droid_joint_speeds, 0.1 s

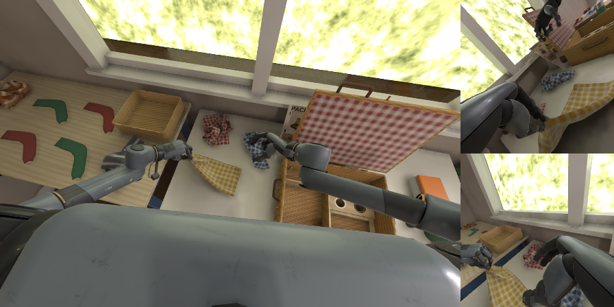R joints 19 66 -68 119 10 -11 95, 430 -54 1022, -16 70 -70, 98 22 0, 57, tips 17 10 123, 27 84 125, 6 84 125, -13 40 67. L joints -4 59 -43 89 -38 21 72, 434 231 903, 18 -23 -95, -61 73 -30, 0, tips 15 -39 124, 24 -50 125, 6 -51 125, -14 -43 56. Torso joints 867. Base. Head 6 63. Camera 113 6 1601, 45 5 -89, 10 -99 0

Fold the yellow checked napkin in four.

[-0.01, 0.00, 0.00, 0.00, -0.01, 0.00, 0.00, 0.40, 0.000, 0.000, 0.000, 0.000, 0.000, 0.000, 0.000, 0.000, 0.000, 0.000, 0.000, 0.000, 0.02, 0.11, 0.09, 0.10, 0.06, 0.38, -0.12, 1.00, 0.000, 0.000, 0.000, 0.000, 0.000, 0.000, 0.000, 0.000, 0.000, 0.000, 0.000, 0.000, 0.001, 0.000, 0.000, 0.00, 0.00, 0.00]
